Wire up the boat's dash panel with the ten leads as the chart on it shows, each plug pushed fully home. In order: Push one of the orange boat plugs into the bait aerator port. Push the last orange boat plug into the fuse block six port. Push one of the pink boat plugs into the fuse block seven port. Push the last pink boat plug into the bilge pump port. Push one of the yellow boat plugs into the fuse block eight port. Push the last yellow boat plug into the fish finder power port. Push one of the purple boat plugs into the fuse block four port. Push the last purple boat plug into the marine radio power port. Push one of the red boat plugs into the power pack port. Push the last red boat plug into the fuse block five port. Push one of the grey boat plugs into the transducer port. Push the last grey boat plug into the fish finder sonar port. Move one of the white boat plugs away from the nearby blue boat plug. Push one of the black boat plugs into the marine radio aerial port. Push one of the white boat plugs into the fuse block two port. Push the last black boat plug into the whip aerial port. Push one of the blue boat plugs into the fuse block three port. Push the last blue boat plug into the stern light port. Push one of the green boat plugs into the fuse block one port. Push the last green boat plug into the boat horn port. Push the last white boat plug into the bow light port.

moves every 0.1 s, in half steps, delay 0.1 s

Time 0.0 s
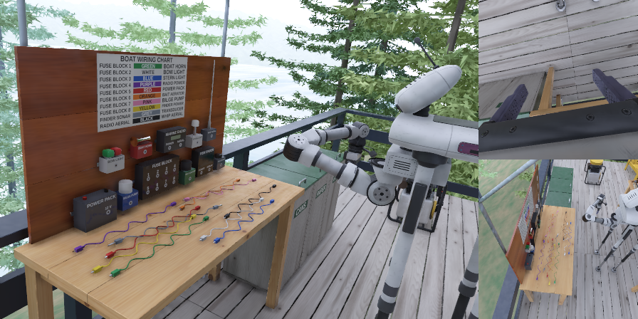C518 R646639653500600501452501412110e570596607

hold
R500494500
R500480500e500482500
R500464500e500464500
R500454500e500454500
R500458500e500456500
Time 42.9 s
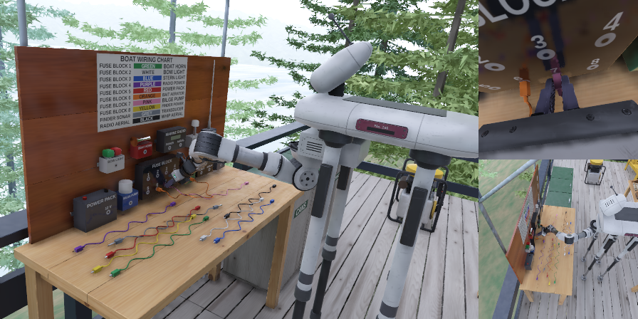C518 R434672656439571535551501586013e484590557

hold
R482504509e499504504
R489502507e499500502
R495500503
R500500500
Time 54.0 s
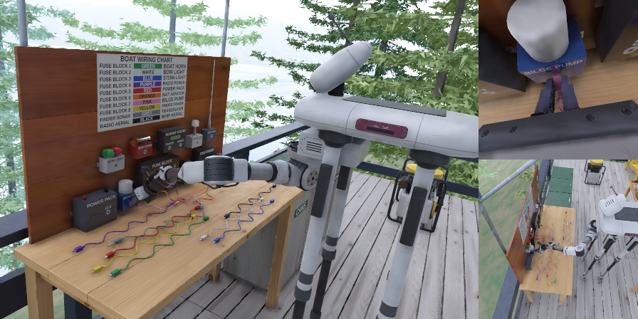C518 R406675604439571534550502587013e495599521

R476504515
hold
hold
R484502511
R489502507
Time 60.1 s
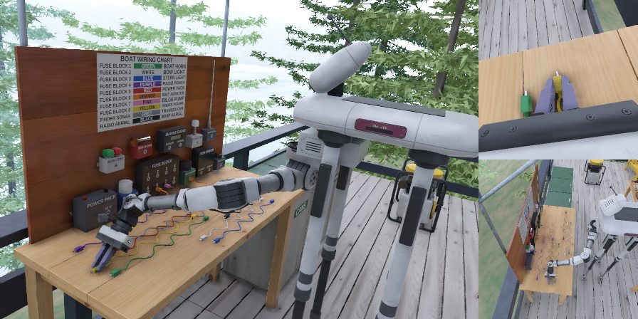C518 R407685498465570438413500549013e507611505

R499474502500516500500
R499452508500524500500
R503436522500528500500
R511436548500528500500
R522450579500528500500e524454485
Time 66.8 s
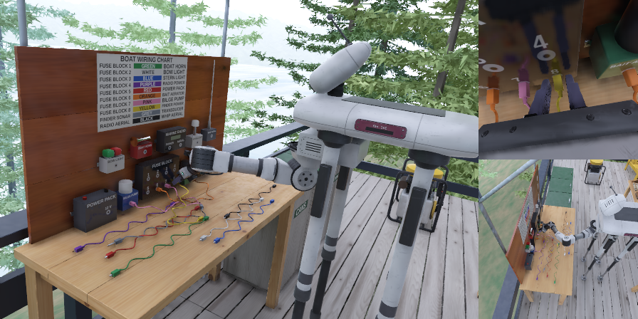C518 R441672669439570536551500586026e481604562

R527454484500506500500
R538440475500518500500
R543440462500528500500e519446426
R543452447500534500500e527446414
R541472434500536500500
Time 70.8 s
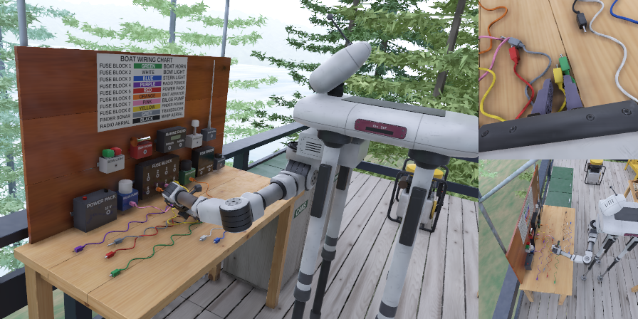C518 R479685603540572557582501442020e512626502

R506506508
hold
hold
R503504499
R503504497498500499480
hold
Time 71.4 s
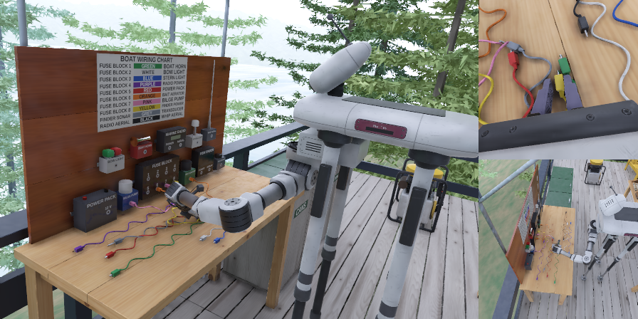C518 R480685604540572557582501443020e512626502

hold
R503504499
hold
hold
hold
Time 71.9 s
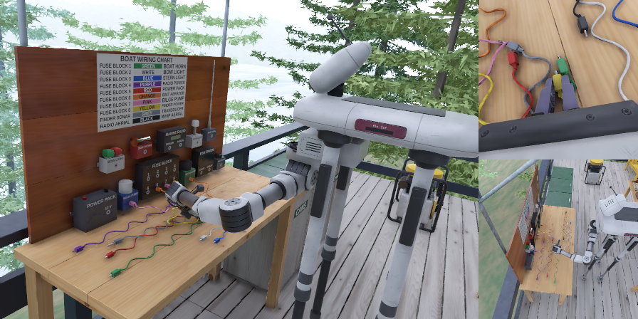C518 R480685604540572557582501443013e512626502

hold
R502486501501488498500
R501466504500476500500
R497444516500468500500
R498432531500464500500
R500440561500460500500
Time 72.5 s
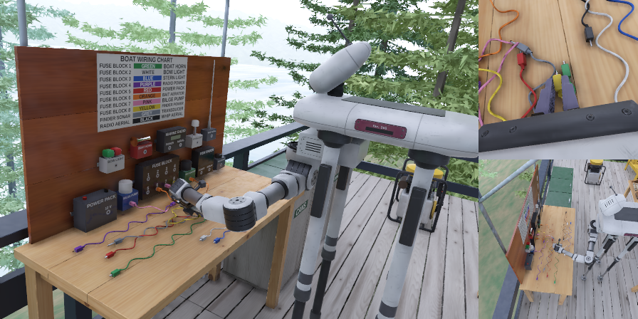C518 R480679605531572562589501455013e516622498

R505454590500458500500e470438521
R506472608500458500500
R505484609500460500500
R507490599500464500500
R506490589499466502500
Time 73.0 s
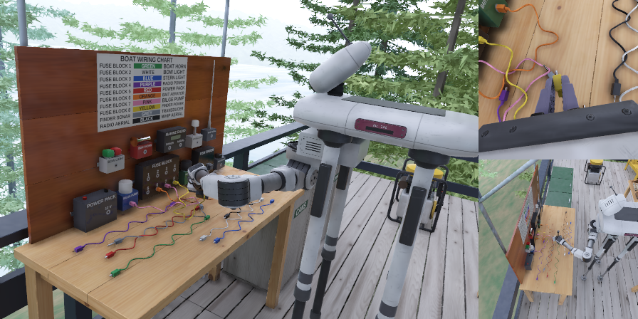C518 R480668627507572569599500489013e507605505

R506492582499470502500e452412587
R507492580500472500500e455482571
R505496580500470500500e455542559
R503496585502466501500e452572562
R505498597502462501500
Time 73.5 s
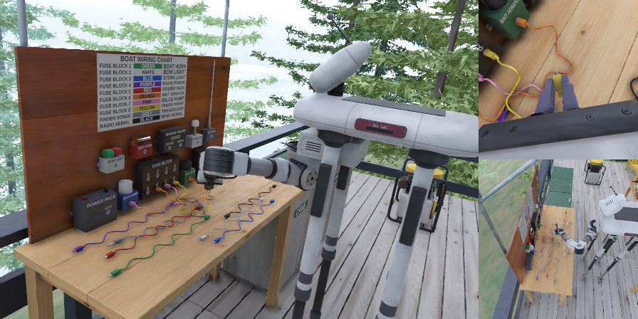C518 R482666649489572568599500516013e494593525

R505500605502460501500
R506506608499458502500
R508510608499458502500
R508514608499458502500e479526657
R508516606500458500500e492512656
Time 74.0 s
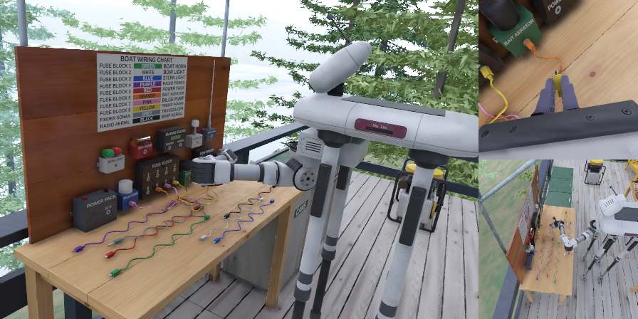C518 R484667676466572561588501548013e482612554

R508514606500458500500e508514659
R505516605500460500500
R496518604499460502500
R484522592499462502500
R470526570500468500500
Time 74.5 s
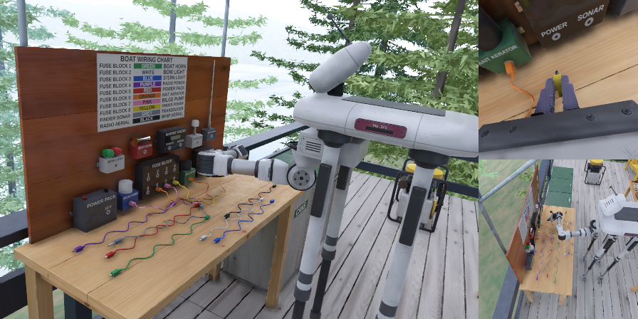C518 R485671707445571543562501579013e487618601

R461526548502478501500
R463520528
R474512514500496500500
hold
R497502501
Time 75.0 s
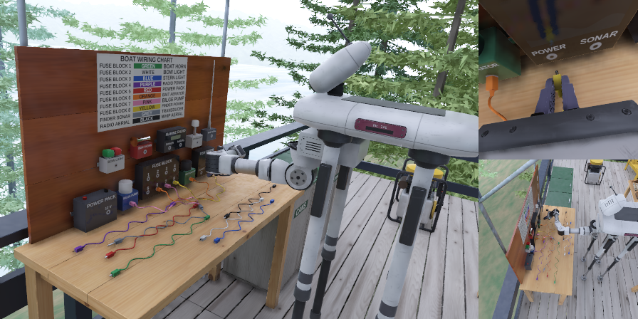C518 R477676716439571535551500586013e491621609

hold
hold
hold
R486494504
R472490509
R471490511
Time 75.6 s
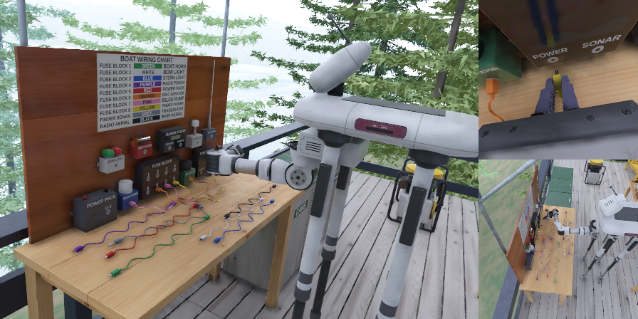C518 R475676716439571535550501586013e491621609

R482496511
R489500509501502503500
R490502505
R492500506
R490500505500500500500
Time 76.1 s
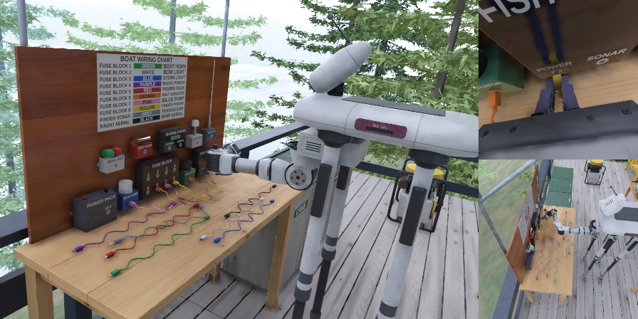C518 R471675718439571535551501586013e492620610

R492500506
hold
hold
R487502508
R480502510
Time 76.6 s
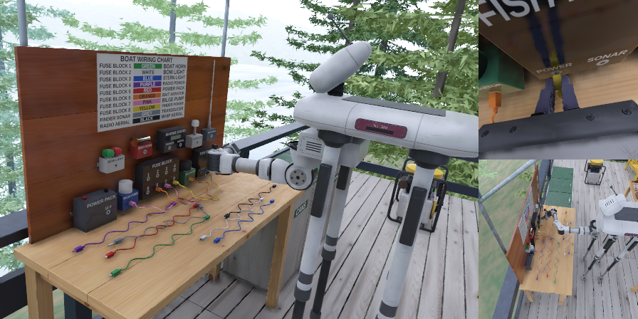C518 R470675719439571535551501586013e492620611

R477502513
R474504514
hold
R477504513
hold
hold
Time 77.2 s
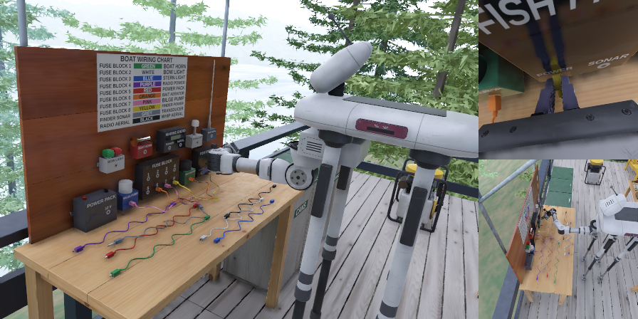C518 R469675719440572534551502586013e492620611

R484502509
R490502505
R495500503
R501498498
R503498499
hold
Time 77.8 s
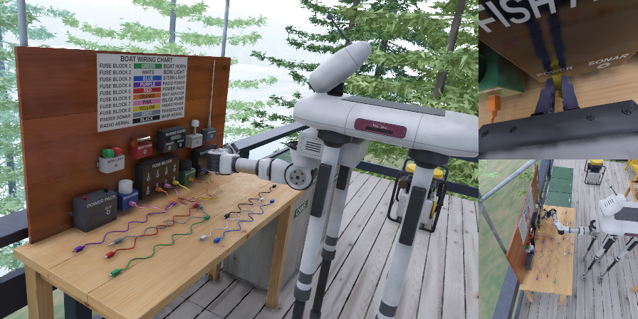C518 R469675719439571535551501586013e492621611

hold
R503498499500500500513
hold
hold
hold
hold
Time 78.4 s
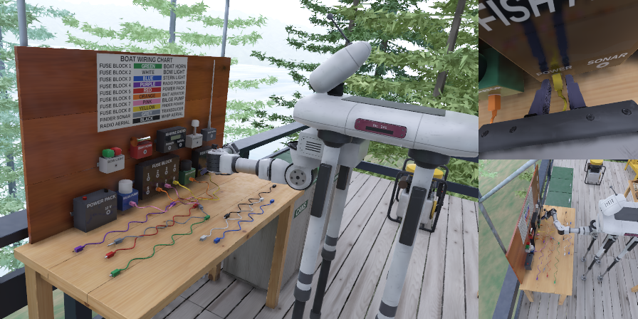C518 R470675719439571536551501586026e492621610

hold
R503492497
R514474490
R526452479500496500500
R534436467500488500500
R525434450500482500500
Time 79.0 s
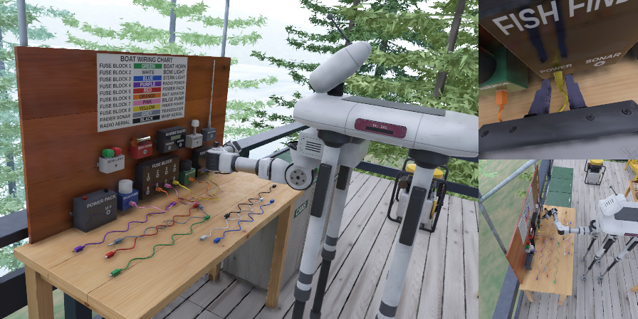C518 R473670717439571535550501587026e491618609

R504444425500480500500e479462461
R479464406500478500500e473470442
R461484398498478499500e474488432
R449498401498480499500
R443508400500480500500
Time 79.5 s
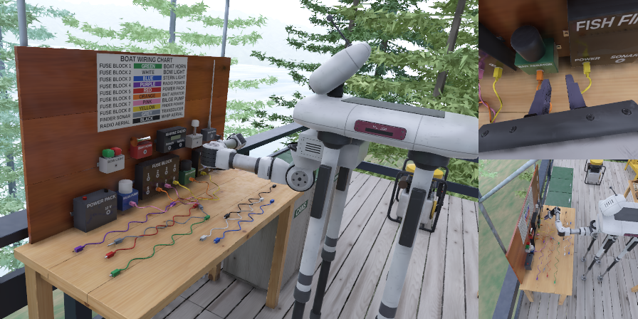C518 R472658698433571524535500594026e486611597

R443512400500478500500
R443510400500478500500
R445510401500480500500
R444508403500480500500
R444508403498480499500
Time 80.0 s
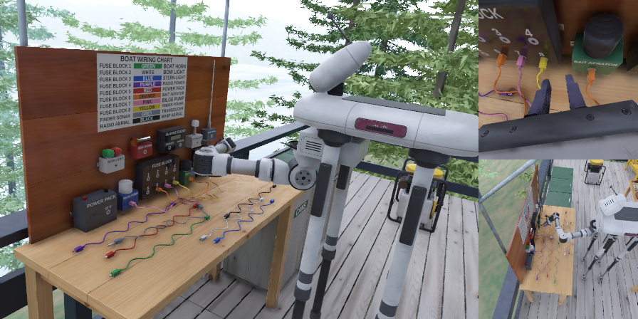C518 R458660672430571512517500599026e481612577

R444510403497480501500
R445510401499480502500
R445510401500478500500
R447508402500478500500
R447508402500480500500
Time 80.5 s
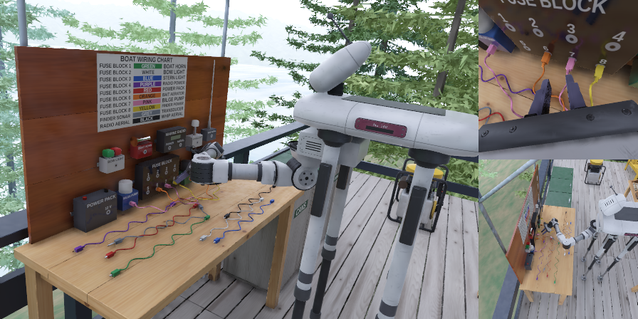C518 R442662644429570498497500600026e482614554

R446508404500480500500e513496437
R444510403500480500500e515492437
R446508404500480500500e517498443
R447508402500480500500e518504447
R447506402500480500500e519502451
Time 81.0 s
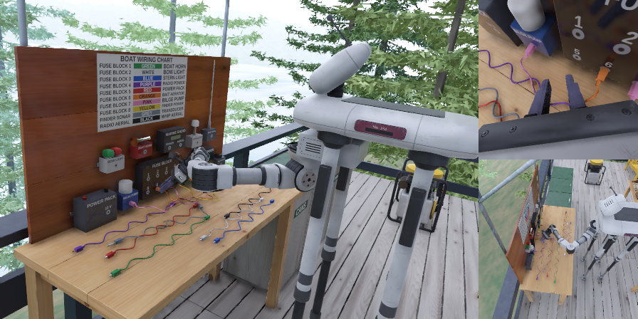C518 R429665621430570487481500598026e485613540

R447512402500480500500e518504453
R447506402500480500500
R449510402500480500500
R447504402499480502500
R449510402499480502500
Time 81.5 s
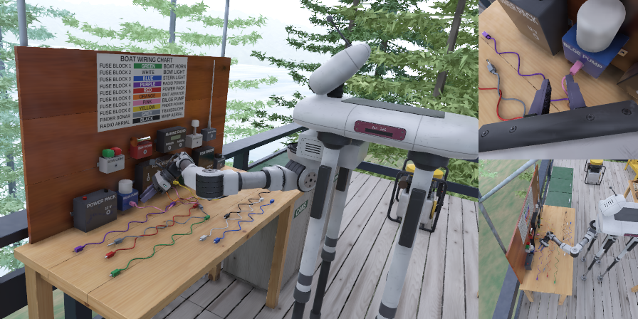C518 R416667595434571474464500593026e490614528

R448510404500480500500
R449508402500480500500
R449508402500480500500
R449508402500480500500
R448508404500480500500
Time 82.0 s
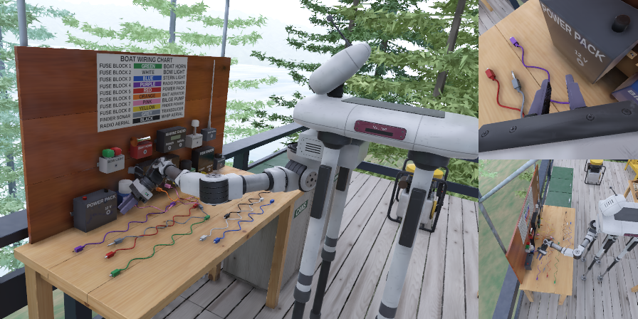C518 R402669569440570463447500585026e494615522

R448508404501480503500
R451508407499480502500
R454506413500480500500
R461506428500480500500
R472504446499480502500
